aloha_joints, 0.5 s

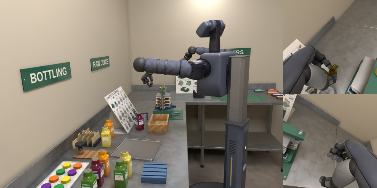R joints 124 76 -110 116 87 -65 27, 500 -320 1167, 0 0 -100, 97 26 0, 52, tips 15 13 124, 21 80 125, 4 80 125, -13 81 122, -27 83 109. L joints 99 33 -98 102 66 -57 81, 582 22 1099, -3 -31 -95, -100 9 1, 6, tips 16 -33 124, 16 -61 126, 6 -45 63, -10 -42 56, -22 -41 51. Torso joints 764. Base. Camera -547 1422 1414, 64 -74 -21, -76 -65 -5
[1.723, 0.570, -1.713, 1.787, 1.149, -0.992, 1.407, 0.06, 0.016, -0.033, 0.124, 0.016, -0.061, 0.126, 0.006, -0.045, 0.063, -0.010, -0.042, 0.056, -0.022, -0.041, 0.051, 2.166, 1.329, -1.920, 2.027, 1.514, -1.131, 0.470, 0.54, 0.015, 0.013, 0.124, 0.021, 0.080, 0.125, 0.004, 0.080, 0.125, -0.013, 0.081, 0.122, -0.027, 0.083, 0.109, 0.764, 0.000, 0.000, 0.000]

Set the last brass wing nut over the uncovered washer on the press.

[1.658, 0.276, -1.658, 1.477, 1.342, -0.847, 1.053, 0.00, 0.016, -0.043, 0.121, 0.017, -0.051, 0.122, 0.006, -0.045, 0.063, -0.011, -0.043, 0.055, -0.022, -0.042, 0.051, 2.166, 1.330, -1.920, 2.027, 1.516, -1.132, 0.469, 0.54, 0.015, 0.013, 0.124, 0.021, 0.080, 0.125, 0.004, 0.080, 0.125, -0.013, 0.081, 0.122, -0.028, 0.083, 0.109, 0.764, 0.000, 0.000, 0.000]
